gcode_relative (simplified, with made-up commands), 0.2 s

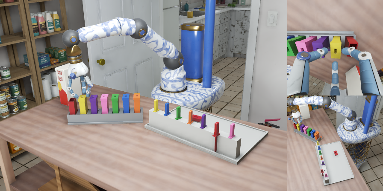R 611 -146 1100, -5 6 -100, 8 -99 -7, 43, tips 0 -30 146, 25 15 146, -26 15 146. Base. Camera 1478 846 1611, -74 -55 -38, -59 81 -4

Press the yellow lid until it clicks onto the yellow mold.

G91 G1 X0.5 Y-0.5 Z-11.7 A0.0 B0.0 C0.0 S43.2
